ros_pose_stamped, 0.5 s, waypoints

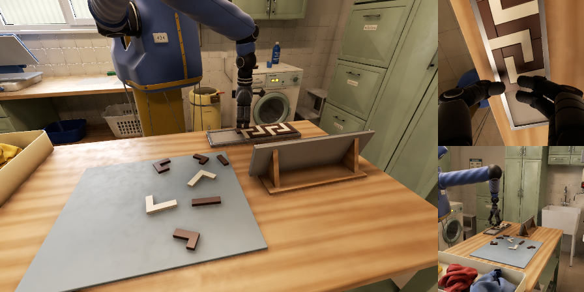R 611 83 50, -1 0 -100, 75 -66 -1, 19, tips 0 -21 159, 15 20 160, -15 20 160. Camera 1202 -486 430, -69 51 -52, 60 80 -1
pose: {position: {x: 0.6107, y: 0.0830, z: 0.0504}, orientation: {x: -0.912, y: -0.411, z: 0.005, w: 0.003}}
gripper: {position: 0.0187}
thumb: {thumb_x: 0.0000, thumb_y: -0.0215, thumb_z: 0.1590}
index: {index_x: 0.0152, index_y: 0.0197, index_z: 0.1600}
middle: {middle_x: -0.0152, middle_y: 0.0197, middle_z: 0.1600}

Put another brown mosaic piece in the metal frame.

pose: {position: {x: 0.6255, y: 0.0198, z: 0.0662}, orientation: {x: -1.000, y: 0.005, z: 0.007, w: 0.008}}
gripper: {position: 0.0186}
thumb: {thumb_x: 0.0000, thumb_y: -0.0210, thumb_z: 0.1590}
index: {index_x: 0.0152, index_y: 0.0196, index_z: 0.1599}
